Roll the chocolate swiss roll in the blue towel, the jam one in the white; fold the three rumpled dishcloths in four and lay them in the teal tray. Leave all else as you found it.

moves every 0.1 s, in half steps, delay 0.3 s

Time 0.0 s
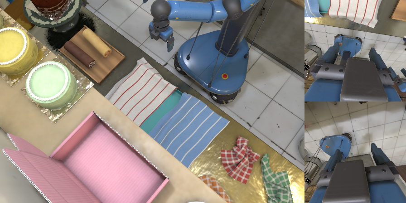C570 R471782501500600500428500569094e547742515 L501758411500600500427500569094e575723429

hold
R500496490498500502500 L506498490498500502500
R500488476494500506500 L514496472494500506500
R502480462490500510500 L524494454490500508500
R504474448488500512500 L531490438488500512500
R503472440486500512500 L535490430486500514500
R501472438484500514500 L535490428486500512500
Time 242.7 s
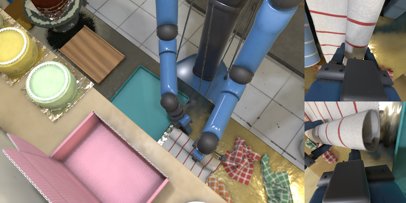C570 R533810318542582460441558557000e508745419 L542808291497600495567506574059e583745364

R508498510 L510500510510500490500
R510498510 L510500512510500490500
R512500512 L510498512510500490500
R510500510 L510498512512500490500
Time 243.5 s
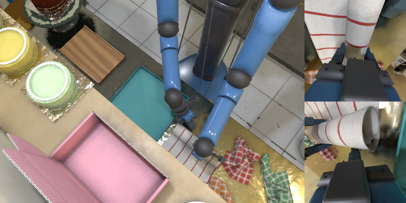C570 R537810323542582460441558557000e509747424 L546808295512599512566483573059e579741358

L502500504502502498500
R502500502
hold
hold
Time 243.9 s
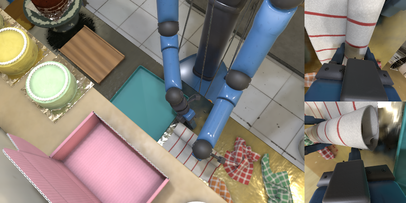C570 R538810324542582460441558557000e509747426 L548808296516597515565478572059e577740356

L500498500500500500535
hold
hold
hold
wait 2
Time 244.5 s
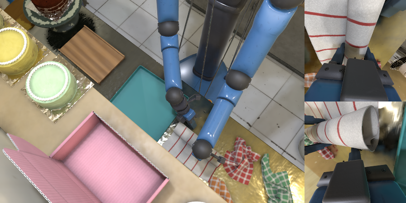C570 R538810324542582460441558557000e509747426 L548807297516597516565477572059e577740356

hold
hold
hold
hold
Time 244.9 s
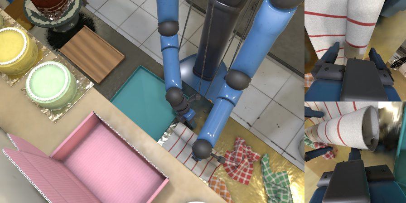C570 R538810324542582460441558557000e509747426 L548807297517597516565477572094e577740356

L498502498496500504500
R502498502 L492504496488500512500
L490506498482500516500
R502500502 L490508500482500516500
L492510502486500514500
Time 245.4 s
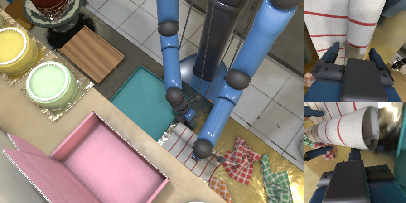C570 R538810324542582460441558557000e509747426 L547808296514598513566481573094e578741357

L494508500488500510500
L496506498494500506500
L496504496
L496498496
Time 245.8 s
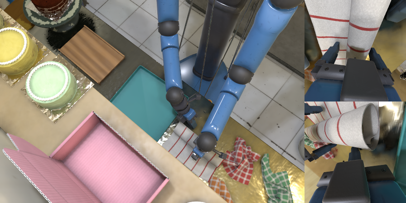C570 R539810324542582460441558557000e509748426 L545810296503600502567497574094e582744364

R498500498 L494492494
L494490494
R498498498 L494492496
R498498498 L496492496
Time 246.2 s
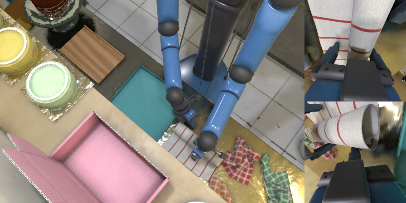C570 R539810324542582460441558557000e509748426 L544810295501600500567499574094e583745365

L496492494
R498500498 L494492494
R496500496 L494490494
R494500494 L494490494
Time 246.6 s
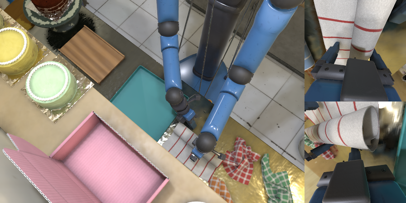C570 R538810324542582460441558557000e509747426 L543808294501600500567499574094e582744364

R494500494 L494492494
R494498494 L494492494
R494498496 L494490494
R494500496 L496492496
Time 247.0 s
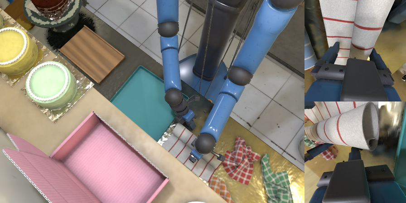C570 R537810323542582460441558557000e509747425 L542806293501600500567499574094e581744362

R494500494 L496492496
R496498494 L494492494
R496498494 L494490494
R496500496 L494490494
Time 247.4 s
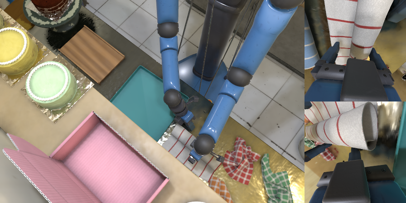C570 R536810322542582461441558557000e509747424 L540805292501600500567499574094e580743361

R496500496 L494492494
R494500496 L494494494
R494500496 L494494494
R496500496 L494492494
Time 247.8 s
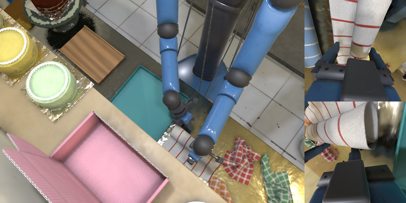C570 R535810320542582460441558557000e508746422 L539803290501600500567499574094e579742359

R496500494 L494492492
R494498494 L494492492
R494498494 L494494492
R496500496 L494496494
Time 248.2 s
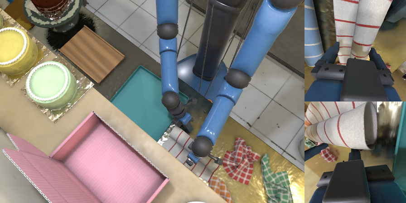C570 R534810319542582461441558557000e508746421 L538801289501600500567499574094e578741358

R496500496 L492494494
R496500496 L492494492
R496500496 L494494492
R496500496 L494496494
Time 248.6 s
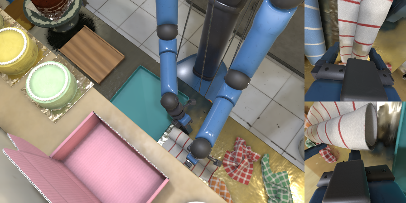C570 R533810318542582460441558557000e508746420 L536800287501600500567499574094e576740356

R496498496 L494496494
R496498496 L492494492
R496500496 L492494492
R496500496 L492496492
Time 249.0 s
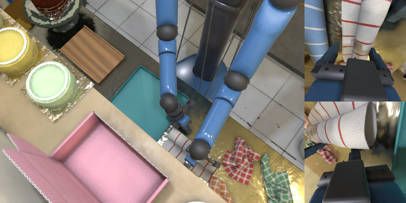C570 R532810317542582460441558557000e507745419 L535799286501600500567499574094e575739354

R496498496 L494496492
R496498496 L492496492
R496500496 L492496492
R496500496 L492496494
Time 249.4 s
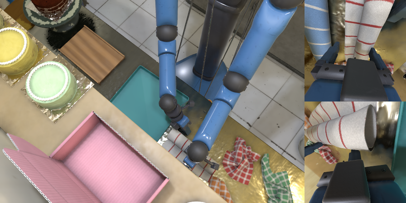C570 R531810316542582460441558557000e507745418 L533798284501600500567499574094e574737352

R496500496 L494496494
L496498496
hold
hold
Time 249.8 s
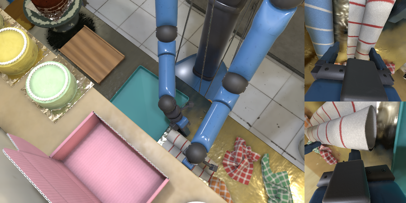C570 R530810315542582460441558557000e507744417 L531797282501600500567499574094e572736350

L500498500
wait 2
R500498498
R502498494
R504498490
R504498488
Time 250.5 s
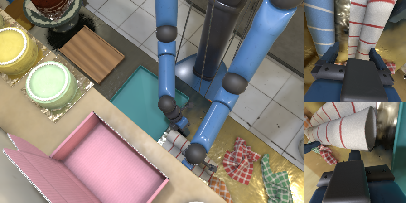C570 R530810315542582460441558557000e507744416 L531797282501600500567499574094e572735350

R504498488
R504498490
R504498490
R504498490
